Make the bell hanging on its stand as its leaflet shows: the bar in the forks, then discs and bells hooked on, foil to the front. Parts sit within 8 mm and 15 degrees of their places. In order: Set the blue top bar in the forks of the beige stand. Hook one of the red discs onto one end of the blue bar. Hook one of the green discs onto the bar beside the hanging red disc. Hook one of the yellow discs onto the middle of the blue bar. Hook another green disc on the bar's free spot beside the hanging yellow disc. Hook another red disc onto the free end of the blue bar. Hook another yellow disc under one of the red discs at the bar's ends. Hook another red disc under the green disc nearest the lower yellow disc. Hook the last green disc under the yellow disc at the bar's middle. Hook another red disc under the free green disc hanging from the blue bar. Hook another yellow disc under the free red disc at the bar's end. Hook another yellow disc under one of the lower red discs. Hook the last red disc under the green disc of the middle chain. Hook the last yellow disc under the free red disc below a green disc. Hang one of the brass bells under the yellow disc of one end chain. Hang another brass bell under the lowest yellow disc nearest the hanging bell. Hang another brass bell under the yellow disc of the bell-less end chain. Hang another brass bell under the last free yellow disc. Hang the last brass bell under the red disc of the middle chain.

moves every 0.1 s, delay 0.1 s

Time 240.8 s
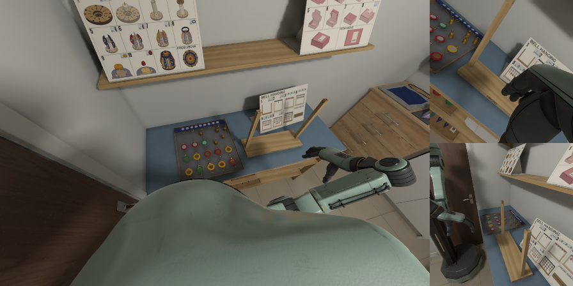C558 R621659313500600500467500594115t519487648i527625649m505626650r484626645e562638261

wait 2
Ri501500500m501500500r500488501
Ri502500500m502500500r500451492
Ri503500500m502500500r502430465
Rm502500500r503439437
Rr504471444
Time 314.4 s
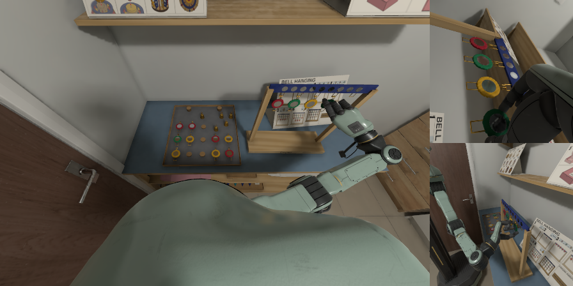C558 R624607363495509599419442501028t519523649i519587650m508554576r486551567e576618273

Rt501500500i499500500
Rt500499500i500501500
R500500499
Rt500499500i500501500
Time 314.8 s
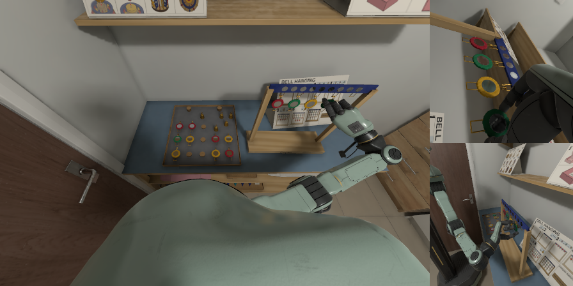C558 R624607363495509599419442501031t520521649i519589650m508554576r486551567e576618273

Rt500497500i500503500
Rt500493499i500507499m500499504r500499504
Rt500492499i500509499m500498508r500497507
Rt500493500i500509500m500498509r500498509
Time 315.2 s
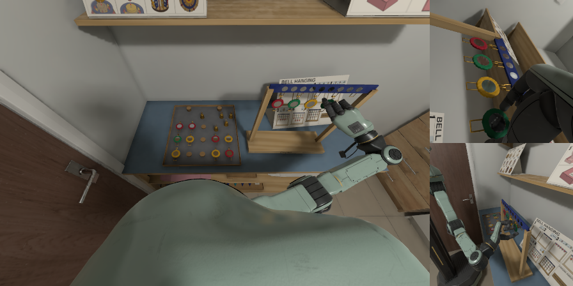C558 R624607363495509599419442501039t520516648i519595650m508553579r486550571e576618273

Rm500499508r500499507
Rm500500506r500500505
Rr500500503
Rr500500502
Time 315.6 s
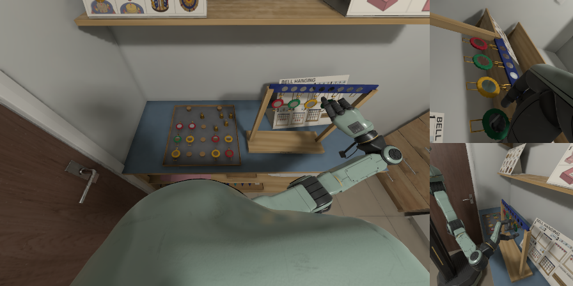C558 R624607363495509599419442501046t520512649i519600650m508552588r486549578e576618273

R499500498m500501501
R499500490
R499501483499500501500
R495505482496503502500
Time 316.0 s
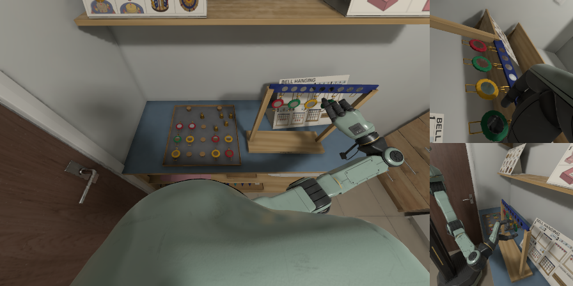C558 R623608359495510599419441502046t520512649i519600650m508553589r486549579e575621270

R490510484493505504500
R486513486492507505500
R483513487492508505500
R481513487492509505500
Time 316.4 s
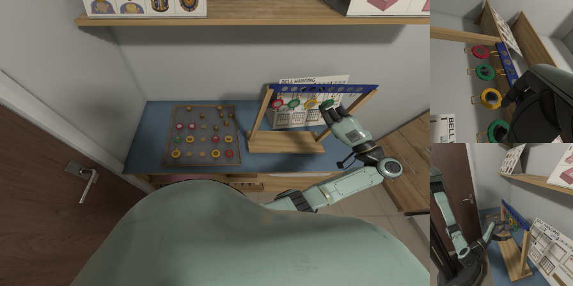C558 R618613353504522597424438518046t520512649i519600650m508553589r486549579e564636263

R479512487492509505500
R476512488491510505500
R474513489491511506500
R472515490490512506500
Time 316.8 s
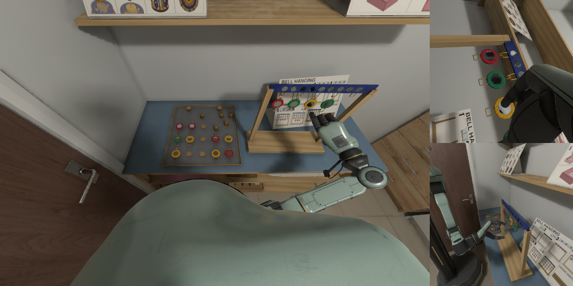C558 R607621346519539590436436542046t520512649i519601650m508553589r486549579e548649257

R470516491489512506500
R470516493489513506500
R471517495490513506500
R471518497490512506500
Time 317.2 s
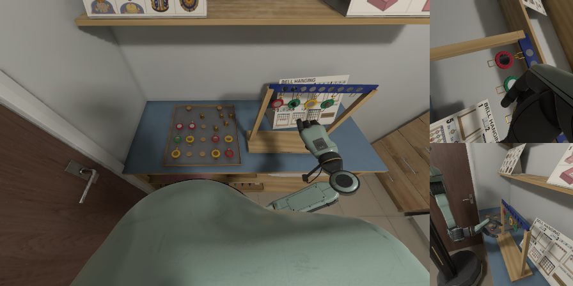C558 R597628343531554579450439561046t520512649i519601650m508553589r486549579e531658253

R471519498489513507500
R471519500489513507500
R470519500489512507500
R469519500489512507500
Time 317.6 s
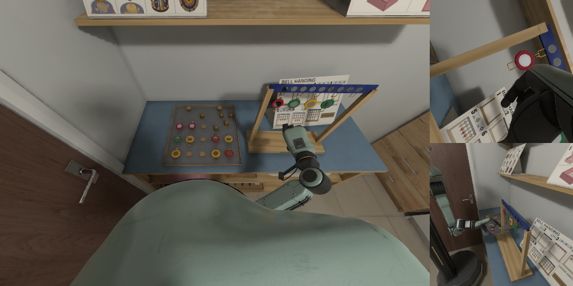C558 R584637342538569561470447579046t520512649i519601650m508553589r486549579e516662249

R468519501489513507500
R466519501489514507500
R465519500489514506500
R466518500490513506500
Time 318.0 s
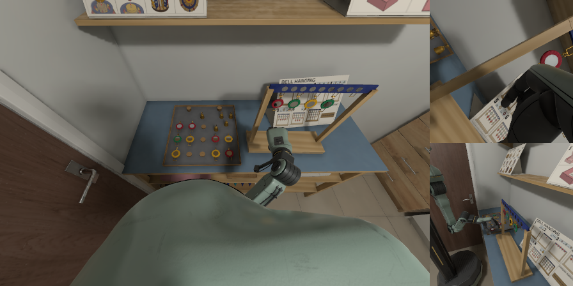C558 R567647341541583537496461592046t520512649i519601650m508553589r486549579e504664245

R467517501491513506500
R467516501491513505500
R468516501491513505500
R470515503492513505500
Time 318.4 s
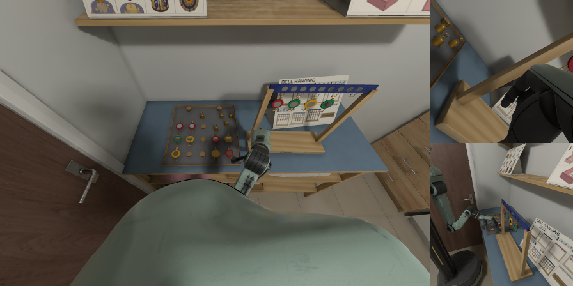C558 R555654341540590519516472595046t520512649i519601650m508553589r486549579e499665242

R470515504493513504500
R470516505493513504500
R469516506492513504500
R468515507492514504500
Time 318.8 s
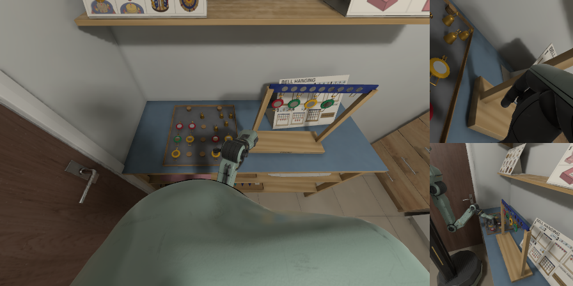C558 R541661342537593501536484592046t520512649i519601650m508553589r486549579e499664246

R467516508492515504500
R468515508492515503500
R472512507494513503500
R477510506495510503500
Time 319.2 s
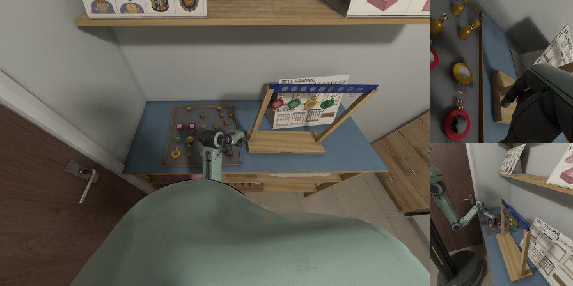C558 R527667344531594484557495582046t520512649i519601650m508553589r486549579e497663256

R484509503496508502500
R490506502497505501500
R496503501
hold
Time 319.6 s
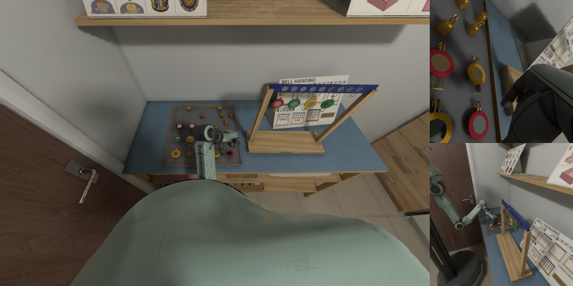C558 R522670345528593477563500577046t520512649i519601650m508553589r486549579e496662260

hold
R500511500t500501500
R500521500501500501500t500504500i500496500
R500523500t500505500
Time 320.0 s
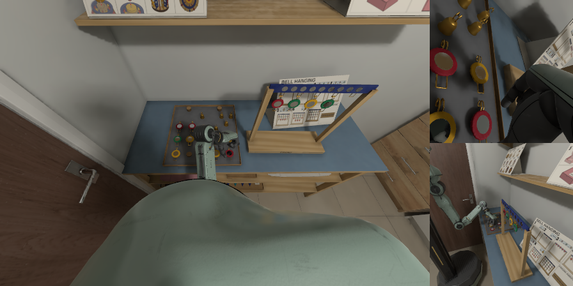C558 R522675345527594478563500578045t520513649i519600650m508553589r486549579e496663258

R500519499i501496500
R500513500500500500500t500504500i501495500
R500508500t500504500i500495500
Rt500504500i500495500
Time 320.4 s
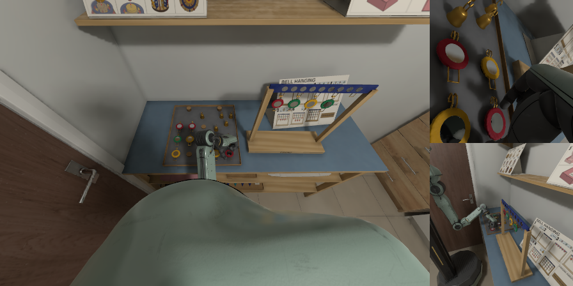C558 R522681345527594478563500577036t520518649i520594650m508553589r486549579e496663255

Rt500504500i500495500
R500501500t500504500i500494500
Rt500504500i500494500
Rt500504500i500494500
Rt501505500i501493500
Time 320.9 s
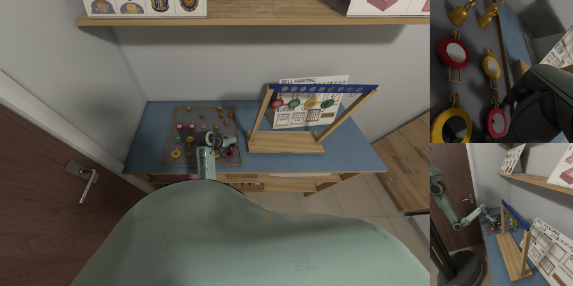C558 R522681345527594478563500578030t519522649i519588650m508553589r486549579e496663255

R500499499t501502499i501496499
R501490499t501506499i501492499m500500498r500500499
R504479499502500500500t501511498i501489498m500499496r500500496
R518473497508500501500t501513498i501489498
R534471494513500501500t501514498i502488498m500500496r500500496
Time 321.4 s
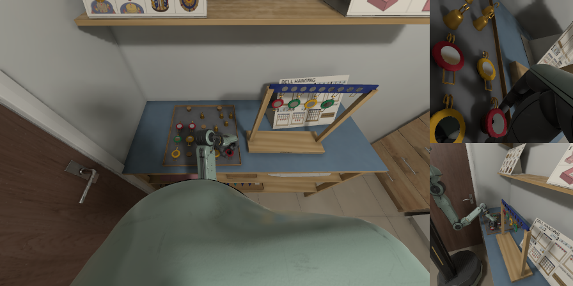C558 R523675345527594481563498578028t519522649i520586650m508552587r486549577e497663254

R543471492516500501500m500500496r500500497
R546472492518500500500m500500496r500500497
R546473493518500500500m500500496r500501497
R546473495517501500500
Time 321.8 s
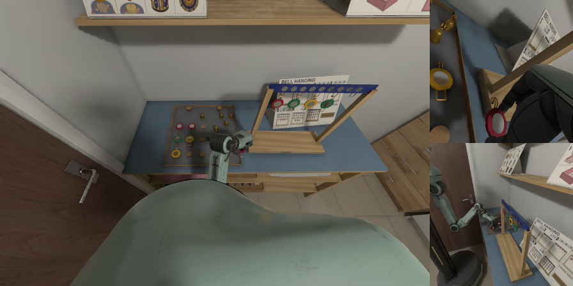C558 R545661343524597508563478574027t519523649i520586650m508552581r486549572e499664246

R547472497517501499500m500500496r500501497
R547473498517501499500
R547474499517501499500m500501497r500501497
R547474500517501499500
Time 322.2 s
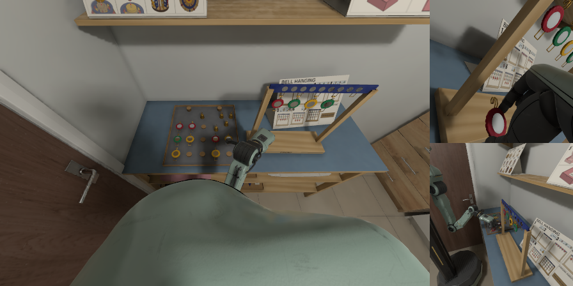C558 R563650343524593529564462567027t519523649i520586650m508552578r486550570e501664246

R547474500518501499500
R547474500518501499500m500501499r500501499
R546475499518501499500
R546475499518501499500
